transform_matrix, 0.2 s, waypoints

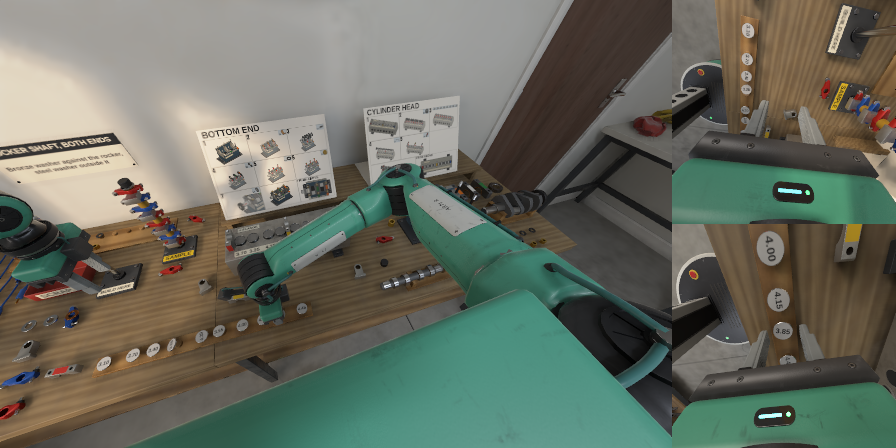R 395 56 844, 0 1 -100, 100 -1 0, 45. L 522 395 1027, 0 0 -100, 100 -3 0, 45. Base. Camera 129 -23 1478, 62 -22 -76, -33 -94 0
right matrix: 0.013 1.000 -0.003 0.395 1.000 -0.013 0.006 0.056 0.006 -0.003 -1.000 0.844; gripper: 0.045
left matrix: 0.033 0.999 0.003 0.522 0.999 -0.033 0.000 0.395 0.000 0.003 -1.000 1.027; gripper: 0.045
base: 0.000 0.000 0.000

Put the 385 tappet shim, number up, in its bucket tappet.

right matrix: 0.017 1.000 -0.003 0.395 1.000 -0.017 0.007 0.054 0.007 -0.003 -1.000 0.842
left matrix: 0.035 0.999 0.006 0.521 0.999 -0.035 -0.001 0.394 -0.001 0.006 -1.000 1.027
base: 0.000 -0.001 0.000
